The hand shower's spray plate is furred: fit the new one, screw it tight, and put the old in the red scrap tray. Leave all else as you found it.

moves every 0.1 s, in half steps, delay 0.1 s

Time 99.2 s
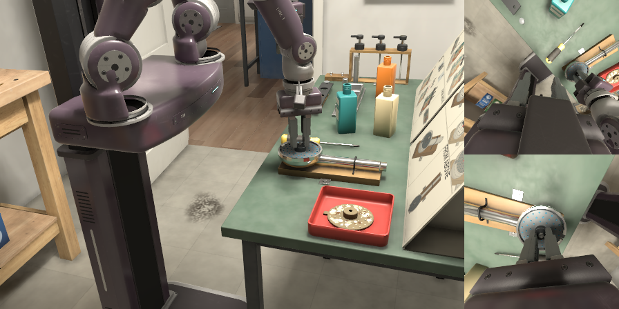C527 R529629512500600500402500480018e491515497 L527586556500600500532500405045e476483563

R498500499500382500500
R498500499500382500500
R499500497498382499500
R499500497498398499500
R498500499500418500482
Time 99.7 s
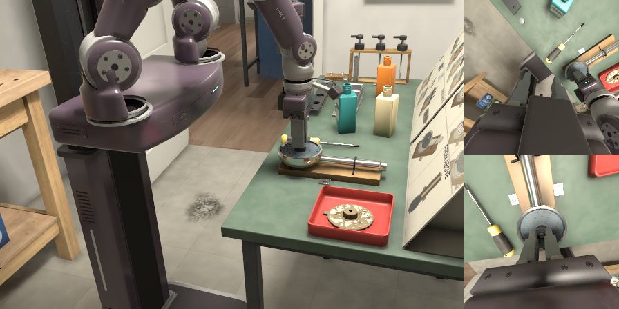C527 R529629512500600499474499403018e491515498 L527586556500600500532500405045e476483563

R496500498500448500500
R496500498500478500500
hold
hold
R498500499500522500500
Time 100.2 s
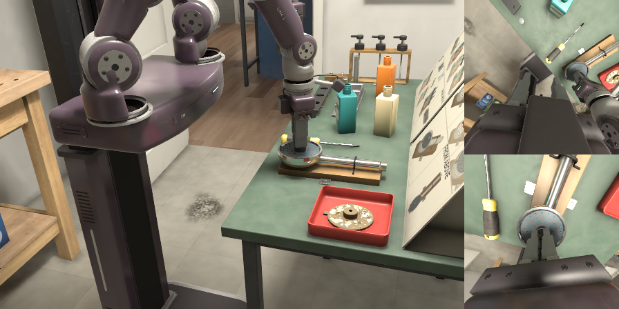C527 R529629512500600499516499401010e491515498 L527586556500600500532500405045e476483563

R498500499503552499500
R498500499503582499500
R498500499500602500500
R498500499500590500500
R498500499500562500500
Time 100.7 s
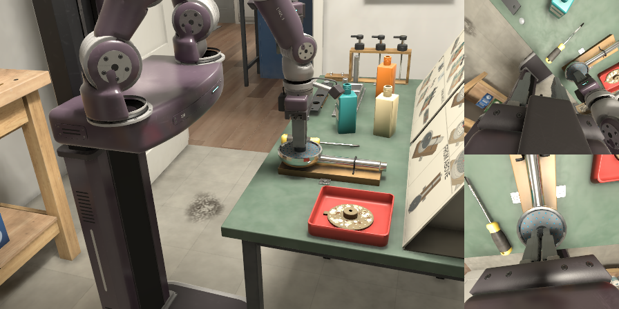C527 R529629512500600500461500408010e491515497 L527586556500600500532500405045e476483563

R498500499500544500500
R498500499502540501500
R498500499500538500500
R498500499500538500500
R498500499500562500500
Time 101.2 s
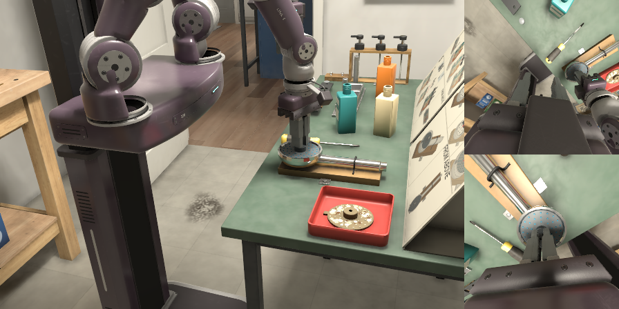C527 R529629512500600500423500436010e491515497 L527586556500600500532500405045e476483563

R498500499501594498500
R498500499501588498500
R498500499502562501500
R498500499502544501500
R498500499500540500500
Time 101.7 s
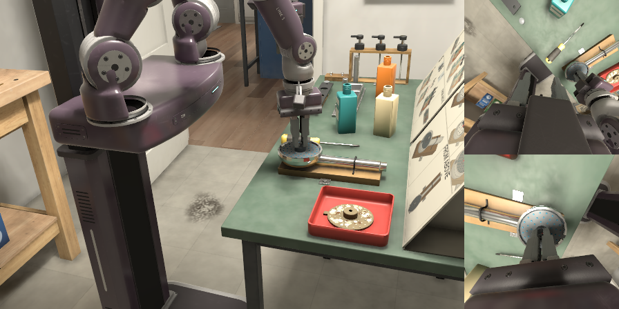C527 R529629512500600500400500496010e491515497 L527586556500600500532500405045e476483563

R498500499500538500500
R498500499500538500500
R498500499500562500500
R498500499503592499500
R498500499503610499500
